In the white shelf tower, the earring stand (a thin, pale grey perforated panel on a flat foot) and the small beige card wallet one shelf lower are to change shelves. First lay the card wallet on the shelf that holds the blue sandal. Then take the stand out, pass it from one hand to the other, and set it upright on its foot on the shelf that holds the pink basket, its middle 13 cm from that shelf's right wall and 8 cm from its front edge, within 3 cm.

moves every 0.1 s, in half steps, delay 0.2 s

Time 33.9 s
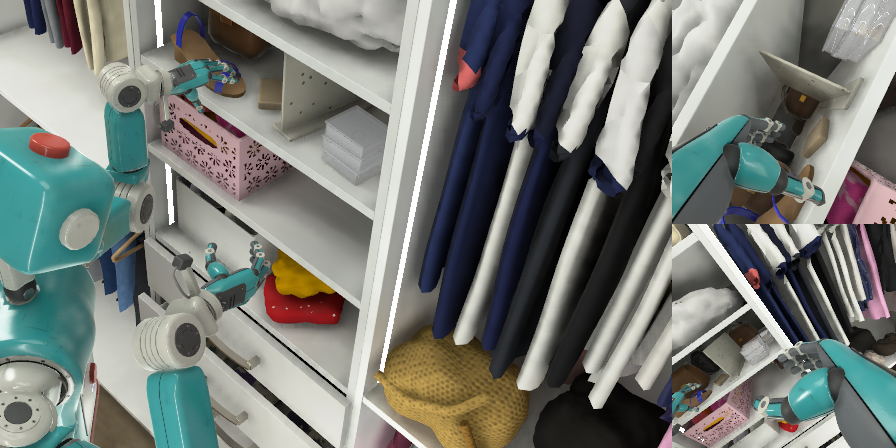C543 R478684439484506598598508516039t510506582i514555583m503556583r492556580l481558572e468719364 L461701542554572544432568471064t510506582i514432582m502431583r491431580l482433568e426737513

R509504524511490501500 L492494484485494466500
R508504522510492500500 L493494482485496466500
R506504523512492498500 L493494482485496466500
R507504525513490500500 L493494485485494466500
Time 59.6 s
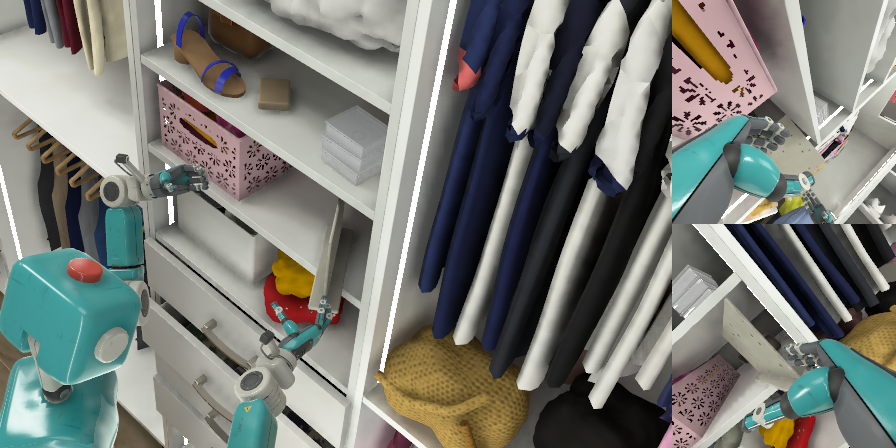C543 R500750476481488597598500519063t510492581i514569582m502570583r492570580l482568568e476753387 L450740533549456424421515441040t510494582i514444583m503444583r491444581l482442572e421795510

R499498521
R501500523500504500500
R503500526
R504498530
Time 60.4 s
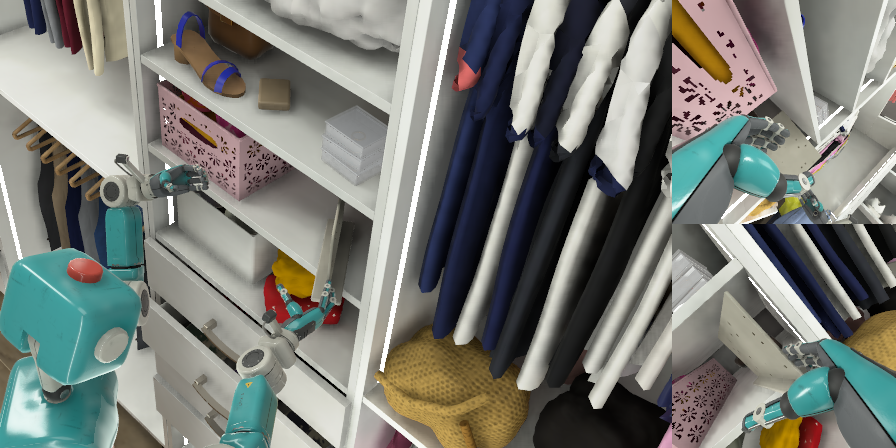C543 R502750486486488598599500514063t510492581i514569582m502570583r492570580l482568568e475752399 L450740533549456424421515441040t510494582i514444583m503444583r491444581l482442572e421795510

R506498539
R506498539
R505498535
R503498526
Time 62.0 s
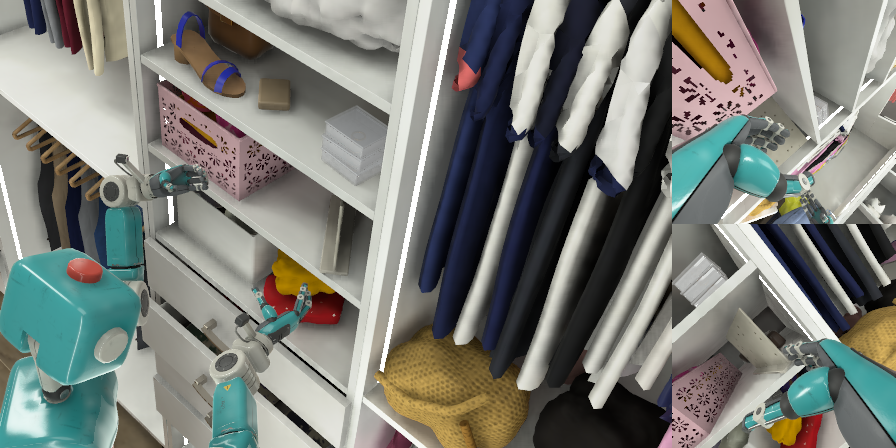C543 R492750482486488598599500514063t510492581i514569582m502570583r492570580l482568568e474749394 L450740533548456424421515441040t510494582i514444583m503444583r491444581l482442572e421795510

hold
hold
hold
hold
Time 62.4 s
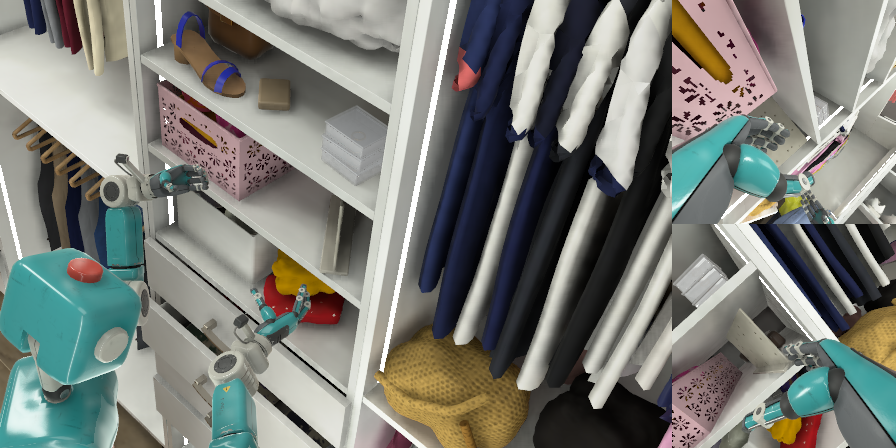C543 R492750482486488598599500514063t510492581i514569582m502570583r492570580l482568568e475749393 L450740533549456424421515441040t510494582i514444583m503444583r491444581l482442572e421795510

hold
hold
hold
hold
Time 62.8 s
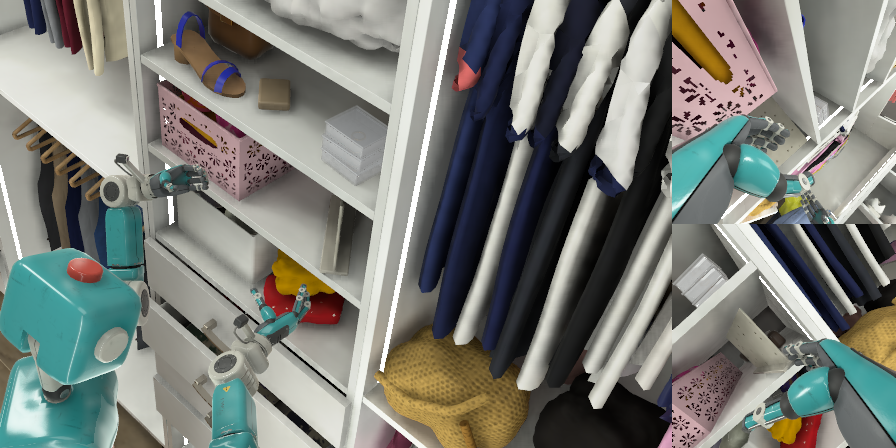C543 R492750482486488598599500514063t510492581i514569582m502570583r492570580l482568568e475749393 L450740533549456424421515441040t510494582i514444583m503444583r491444581l482442572e421795510

hold
hold
hold
hold
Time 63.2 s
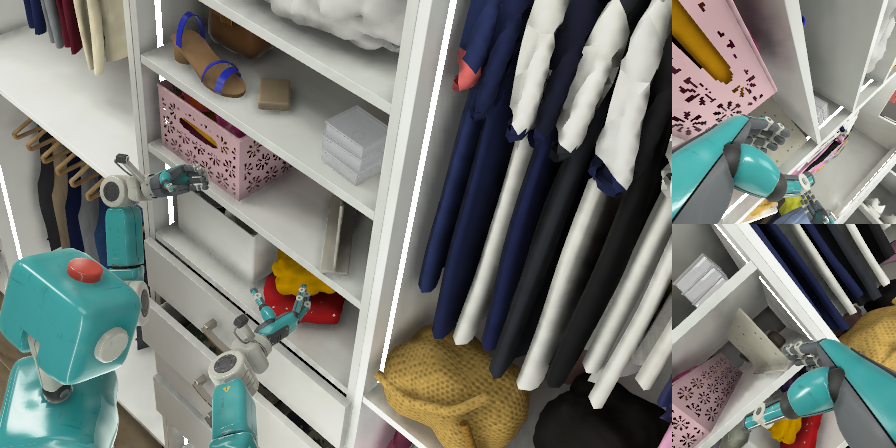C543 R492750482486488598599500514063t510492581i514569582m502570583r492570580l482568568e475749393 L450740533549456424421515441040t510494582i514444583m503444583r491444581l482442572e421795510

done
